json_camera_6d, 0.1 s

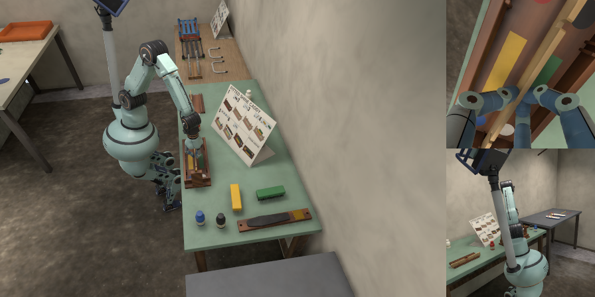R -152 37 1439, 1 68 73, 99 -8 7, 0, tips 0 -10 146, 6 5 144, -3 5 145. Base. Camera 1139, -1 -69 -73
{"arm": {"position": [-0.152, 0.037, 1.439], "rotation": [-0.106, -0.726, 0.680, 0.994, -0.082, 0.067], "gripper": 0.000, "thumb": [0.000, -0.010, 0.146], "index": [0.006, 0.005, 0.144], "middle": [-0.003, 0.005, 0.145]}, "base": [0.000, 0.000, 0.000]}

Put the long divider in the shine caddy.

{"arm": {"position": [-0.152, 0.047, 1.449], "rotation": [-0.106, -0.726, 0.680, 0.994, -0.082, 0.068], "gripper": 0.037, "thumb": [0.000, 0.019, 0.124], "index": [-0.024, -0.014, 0.114], "middle": [0.029, -0.016, 0.111]}, "base": [0.000, 0.000, 0.000]}
